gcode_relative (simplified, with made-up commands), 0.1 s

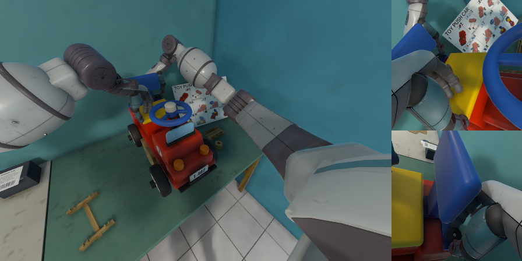R 884 -284 1081, -6 3 -100, 49 87 0, 11, tips 16 35 154, 28 78 155, 9 55 88. L 702 -149 1099, 1 -2 -100, -71 70 -3, 43, tips 21 -26 153, 34 -90 155, 9 -90 154. Base. Head -36 41. Camera 197 -49 1415, 60 -45 -66, -59 -80 0

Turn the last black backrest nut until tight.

T1 G91 G1 X0.0 Y0.0 Z0.0 A0.0 B0.0 C0.0 S0.0
T1 M100 (thumb) -1.2 -7.2 1.1
T1 M100 (index) -1.8 7.8 0.7
T2 G91 G1 X0.0 Y0.0 Z0.0 A0.0 B0.0 C0.0 S43.9
